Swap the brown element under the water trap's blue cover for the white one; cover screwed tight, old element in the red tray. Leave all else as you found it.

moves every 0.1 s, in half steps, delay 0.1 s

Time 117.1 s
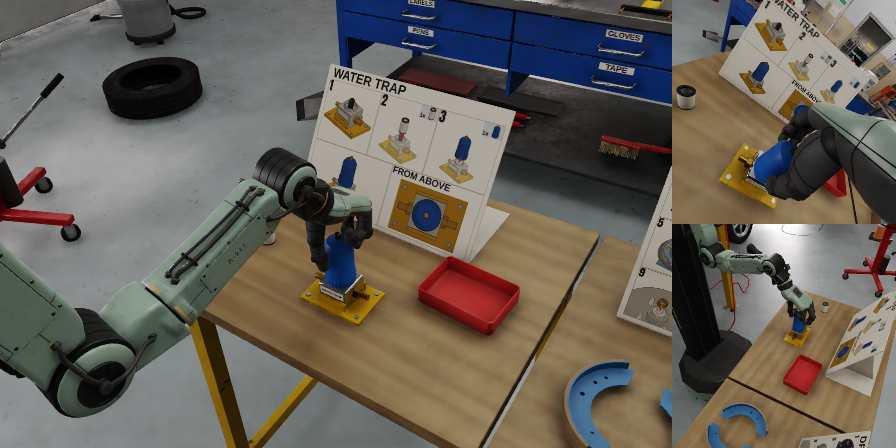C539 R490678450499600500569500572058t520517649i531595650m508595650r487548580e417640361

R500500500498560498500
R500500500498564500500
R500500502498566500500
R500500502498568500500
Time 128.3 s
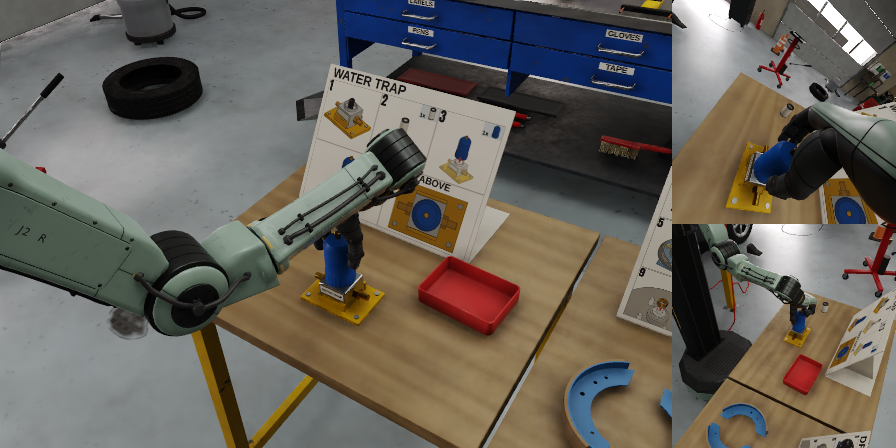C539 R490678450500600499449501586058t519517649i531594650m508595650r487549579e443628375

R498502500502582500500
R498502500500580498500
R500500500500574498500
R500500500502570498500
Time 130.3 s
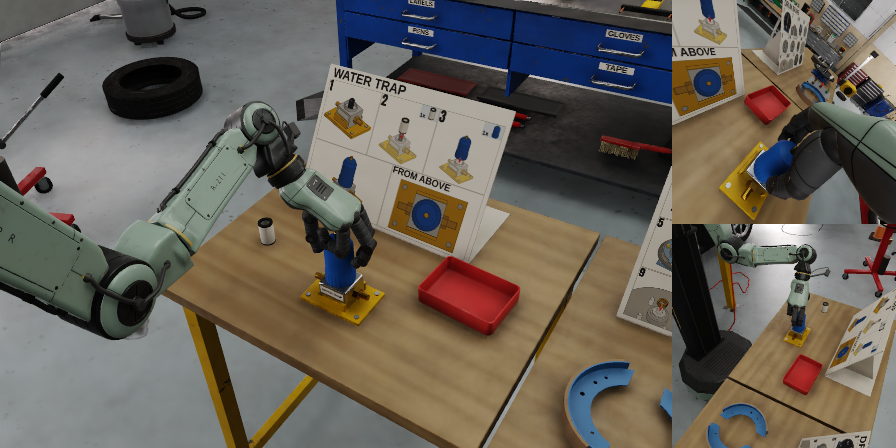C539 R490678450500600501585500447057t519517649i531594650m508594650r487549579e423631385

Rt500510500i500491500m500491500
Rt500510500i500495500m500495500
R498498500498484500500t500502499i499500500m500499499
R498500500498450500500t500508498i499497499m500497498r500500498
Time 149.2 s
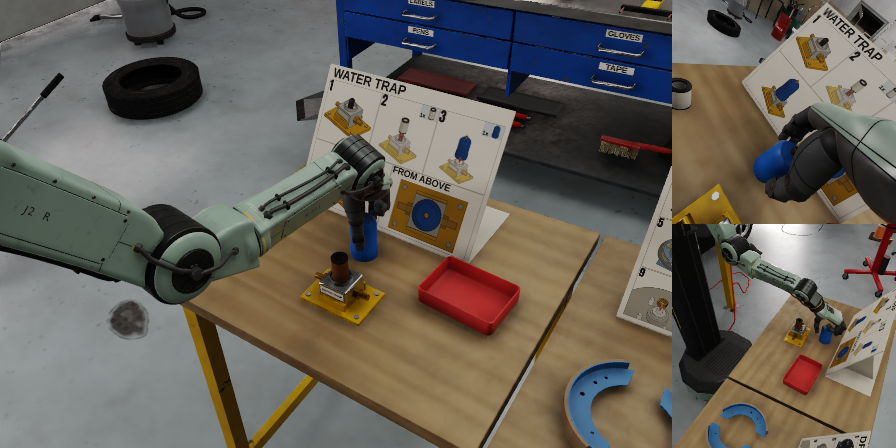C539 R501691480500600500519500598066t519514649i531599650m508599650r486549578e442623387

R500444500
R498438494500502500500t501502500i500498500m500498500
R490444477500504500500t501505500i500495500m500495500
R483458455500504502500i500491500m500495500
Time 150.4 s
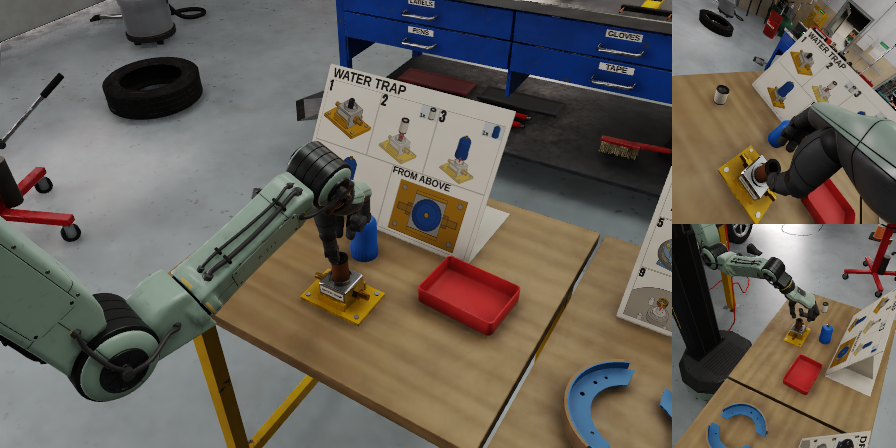C539 R490678450500600501526499596043t520524648i530587650m508587650r486548579e424638363

R500534500t500502500i500496500m500496500r500500501
R500522500t500507500i500492500m500492500
Rt500510500i500489500m500490500
R500502500t500511500i500490500m500490500
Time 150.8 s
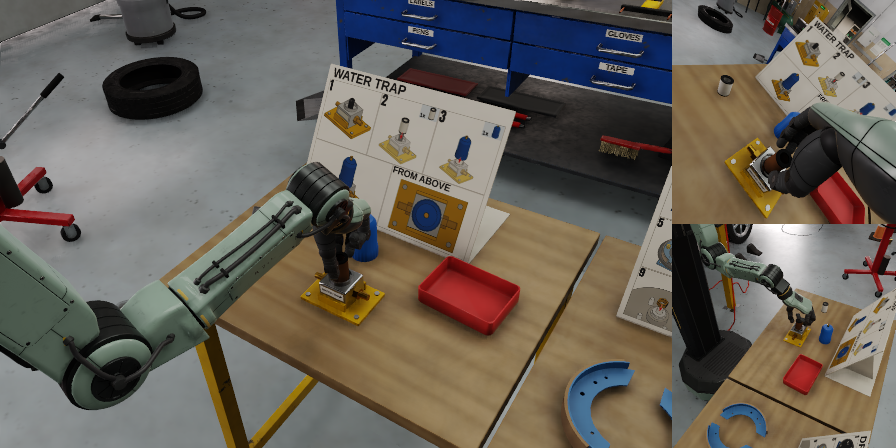C539 R490684450500600500527500596034t520528648i530581650m508582650r487548580e423638362

R500500500t500509500i500495500m500495500
Rt500499500i500499500m500499500
Rt500505498i500497498m500497498r500500499
Rt501511497i499494498m500494497r500500496
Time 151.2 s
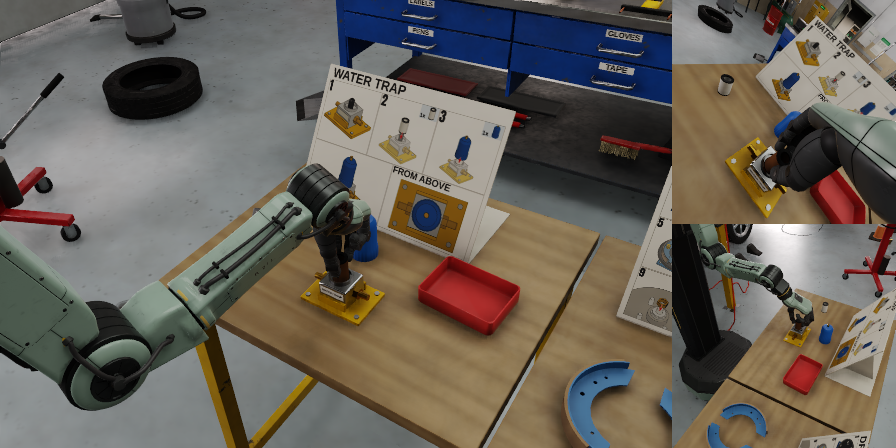C539 R490684450500600500527500596025t520532649i531576650m508577650r487548580e423638362

R500496500t501515496i499493498m499493497
R500480500r500500496
R500464500t501515496i499492498m499493498r500500497
R506460500500502500500r500500497
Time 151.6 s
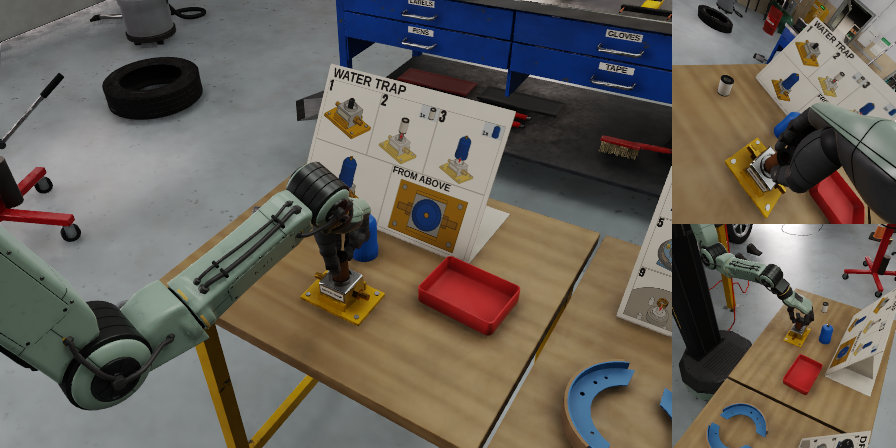C539 R490682450500600500527500596022t519534648i531575650m508576649r487548575e424638363

R516462499500504500500r500500497
R542470497500508500500r500501497
R568478493500510502500
R592486492500512502500r500501497
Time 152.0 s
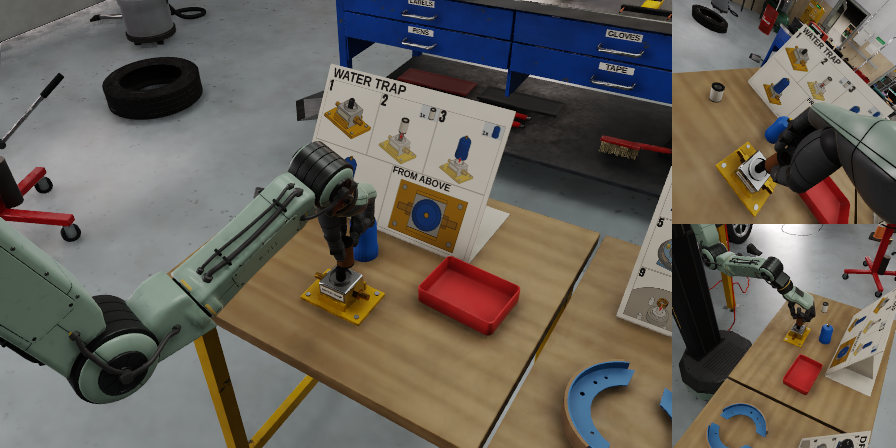C539 R496674449500600500531500595022t519534648i531575650m507575650r487549571e429636366

R604492491500512500500
R608496491500512498500
R608498491500512498500r500501498
R606504491500512498500
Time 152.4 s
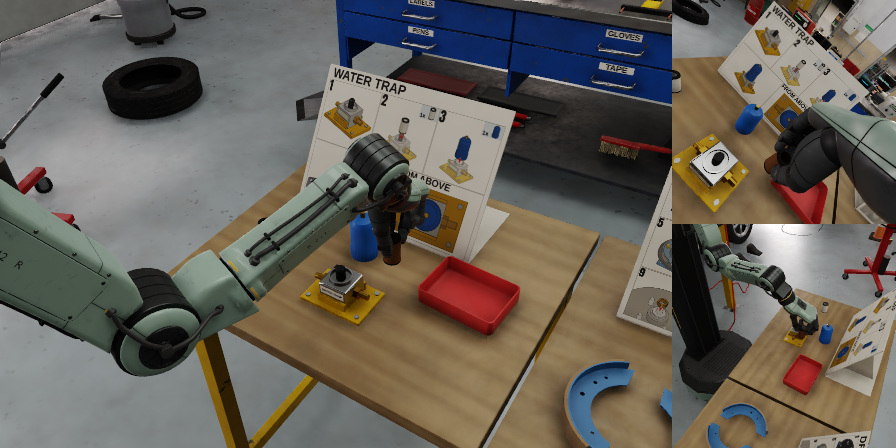C539 R519673447499600500540500592022t519534648i531575650m507575650r487550569e444629371

R600512491500512498500
R590524492500512498500
R574532493500512498500
R550538497500510498500
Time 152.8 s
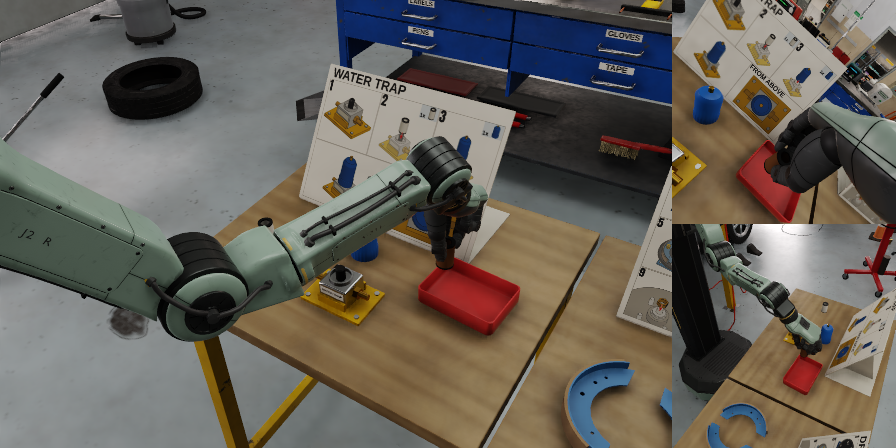C539 R540677446499600499548501588022t519534648i531575650m507575650r487551567e457620374

R528538498
R512532499
R502522500
R498510500502502498500
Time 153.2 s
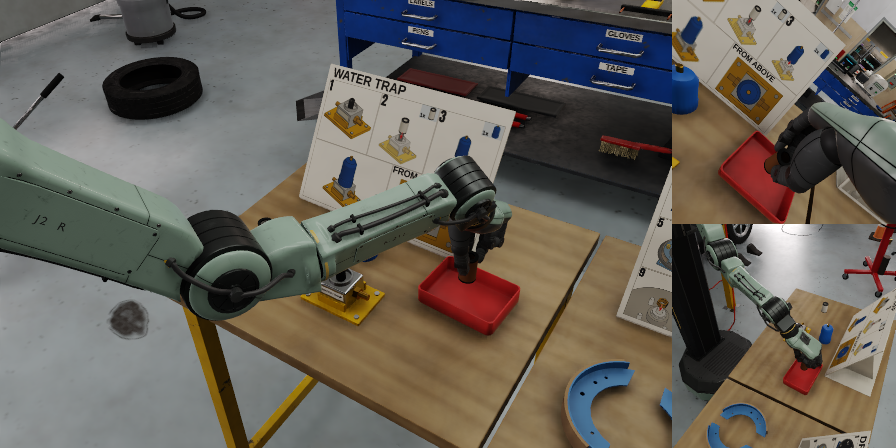C539 R546684445499600499550501586022t519534648i531575650m507575650r487551567e460617375

hold
hold
R500518500
R500536500
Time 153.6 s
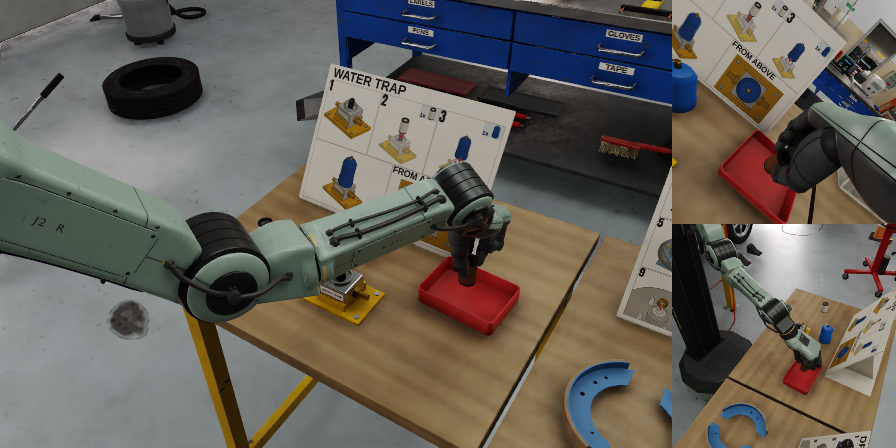C539 R546685445500600500551500586022t519534648i531575650m507575650r487551567e460617375

R500544500
R500542500
R500530500
R500518500t501511498i499494499m500494498r500501500
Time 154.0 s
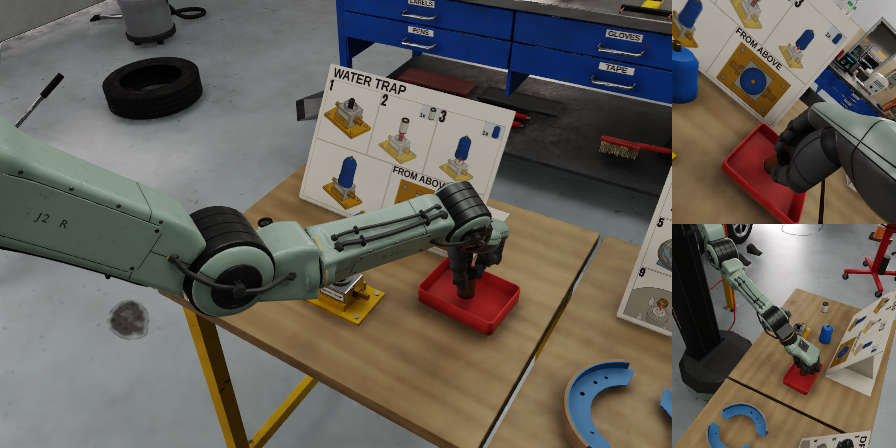C539 R546694445499600500551500586022t519534648i531575650m507575650r487551567e462615376

R500508500500498498500t500504499i500498499m500498499
R500504500500496500500t500499500i500501500m500501500r500499500
Rr500499500
Ri500501500m500501500
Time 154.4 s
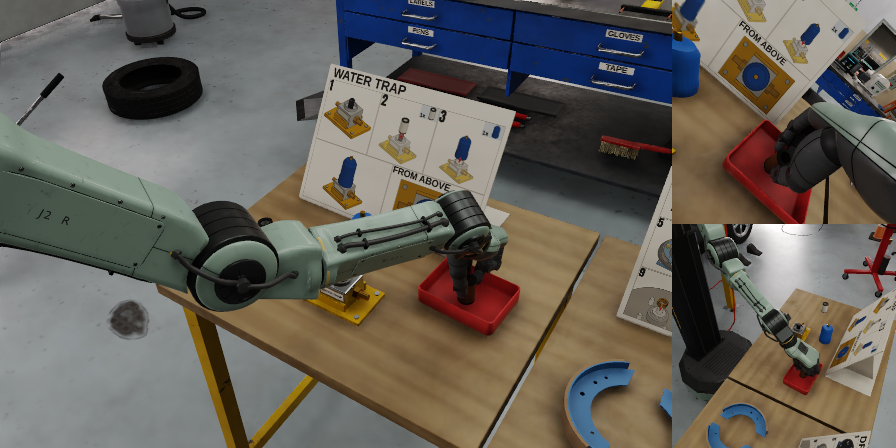C539 R546696445500600500550500587024t519532649i531576650m507576650r487551567e463614377

Rt500499500i500501500m500501500
Rt500497500i500503500m500503500
Rt500493500i500509500m500509500r500499503
Rt500490500i500511500m500511500r500499506
Rt500493500i500509500r500497508
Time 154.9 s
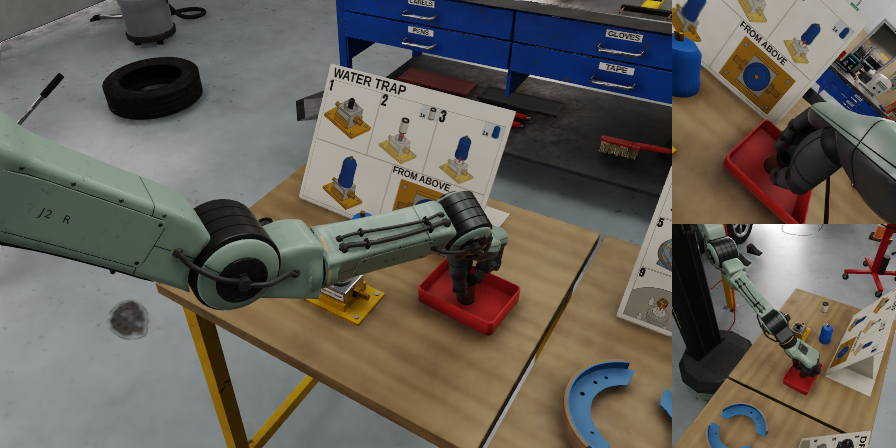C539 R546696445500600500550500587035t519528649i531582650m507583650r487550569e463614376

Rt500498500r500499507
R500494500i500501500m501500500r500500506
R500478500t501498500i500503500m501503500
R498462500i500503500
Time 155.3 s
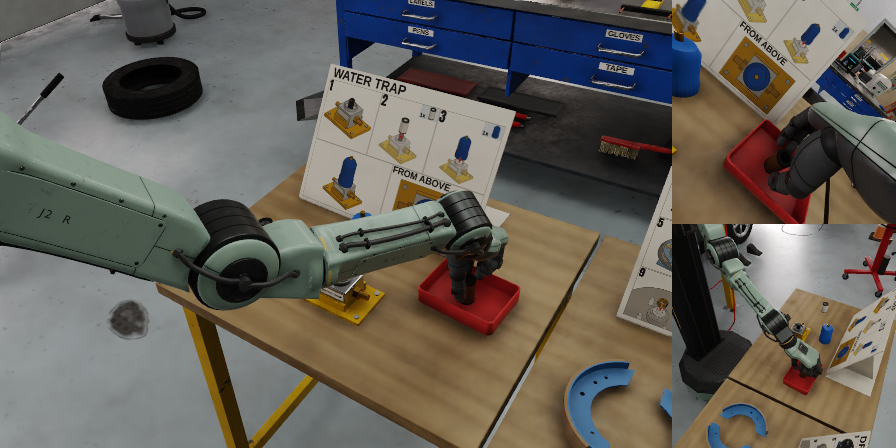C539 R546695445500600500550500587046t519524648i531588650m508588650r487548578e462615376

R490452503t500497500m500503500r500500501
R476450506
R451458509
R427470515
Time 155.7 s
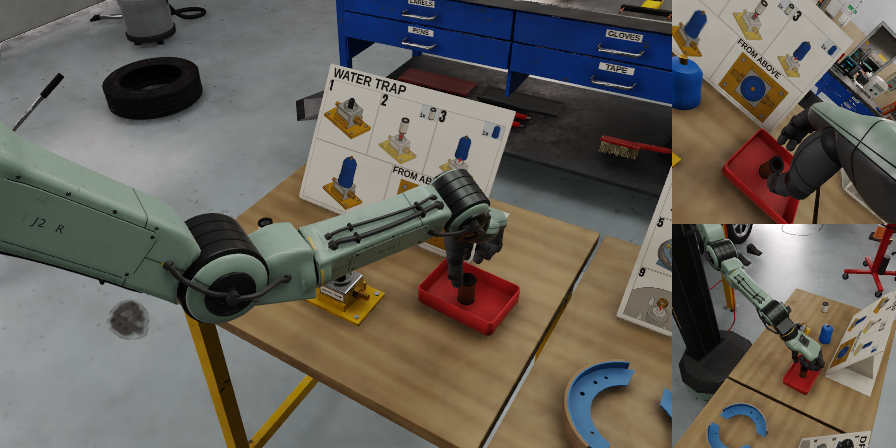C539 R542685446500600500550500587052t519521648i531591650m508592650r487548579e455621374

R409482518
R399490521
R395496523
R396500525
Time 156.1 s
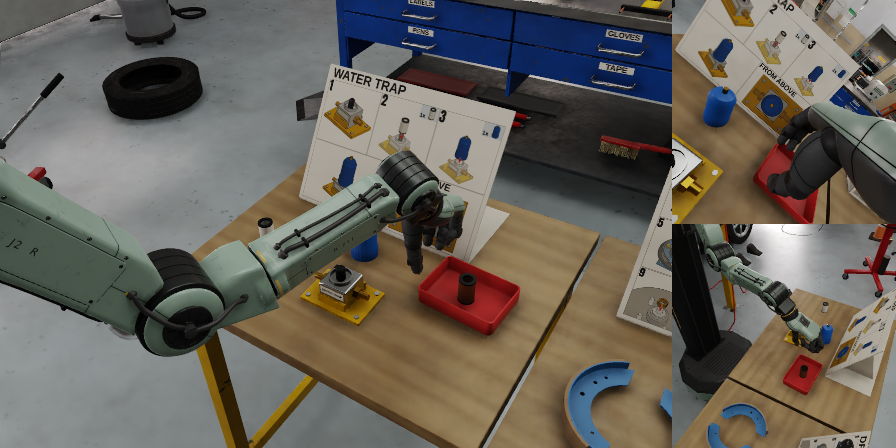C539 R522681450501600500550500587052t519521649i531591650m508592650r487548579e439631371

R396502529
R396504533
R401502541
R403500547
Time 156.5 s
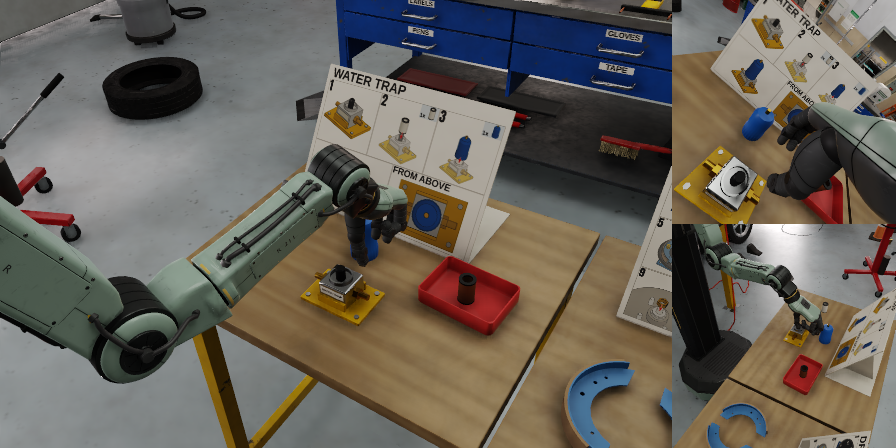C539 R499681457500600500550500587052t519521649i531591650m508592650r487548579e426636368

R407500553
R410502556
R414502562
R418500566
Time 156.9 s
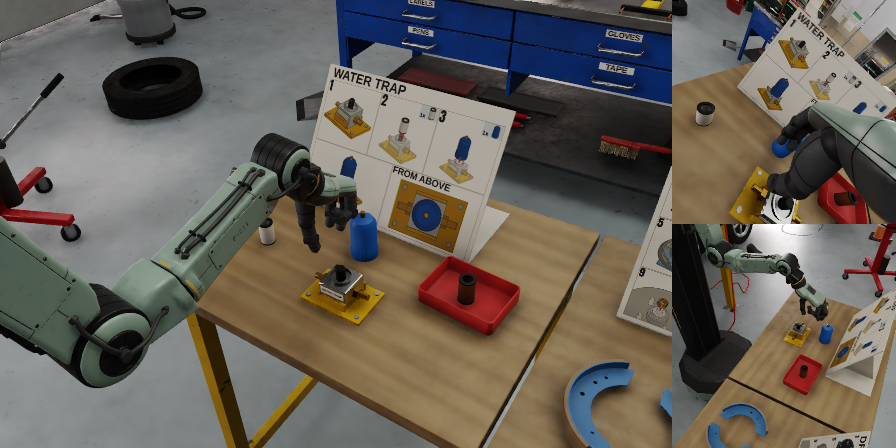C539 R479681468500600500550500587052t519521649i531591650m508592650r487548579e419637371

R421500570
R423504570
R430506565
R438508558
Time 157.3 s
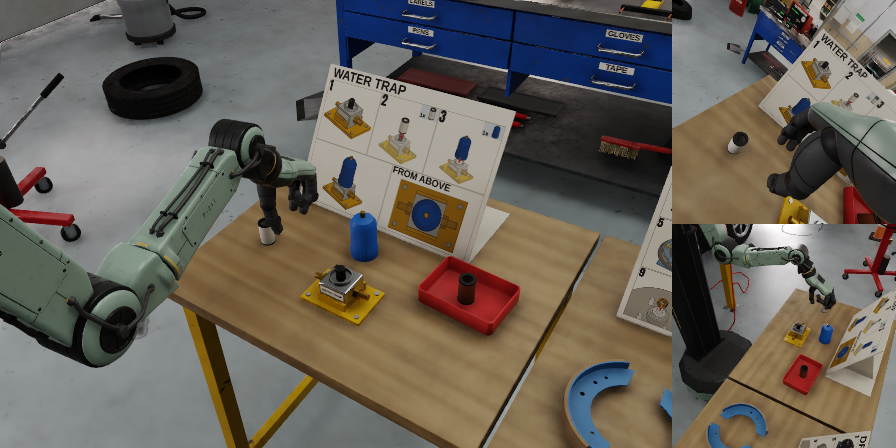C539 R461681484500600500550500587052t519521649i531591650m508592650r487548579e416635378

R451512546
R462514535
R477516520
R489514509
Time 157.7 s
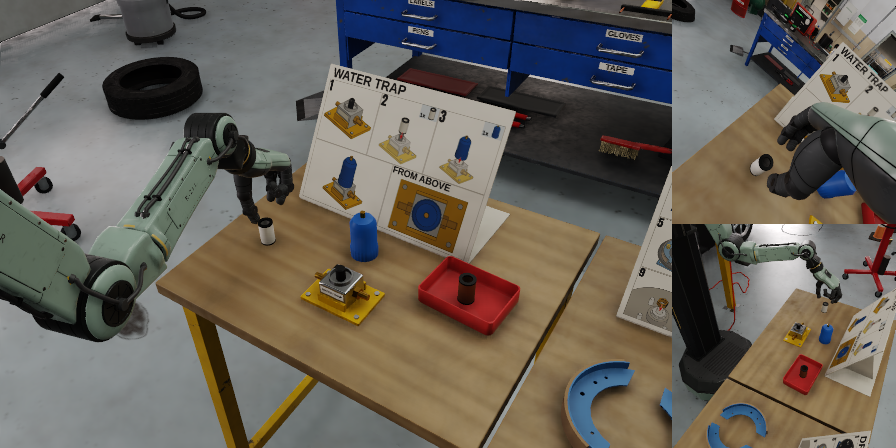C539 R451684493500600500550500587052t519521649i531591650m508592650r487548579e414633383

R496508502
hold
hold
R500518500t500502500i500498500m500498500
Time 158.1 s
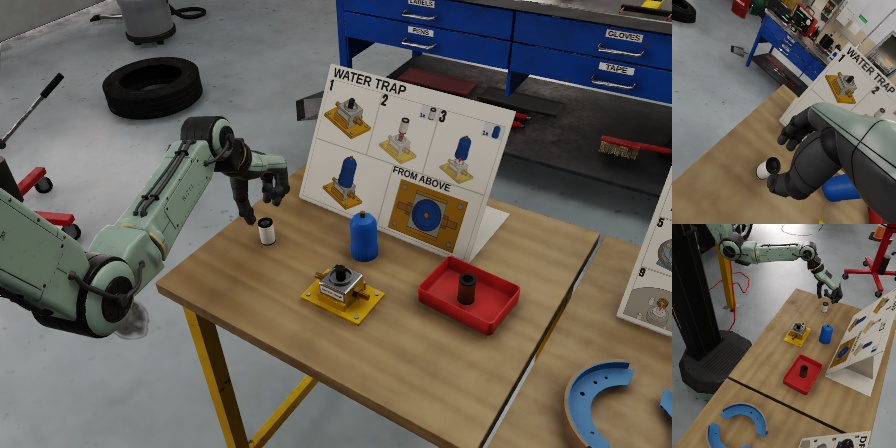C539 R451686494500600500550500587052t519521649i531591650m508592650r487548579e414633383

R498534498t500503500
R498542498t501509499i499496499m500496499r500500498
R500542500t500502500i500497500m500497500r500500501
R500532500t500504500i500495500m500495500r500500501
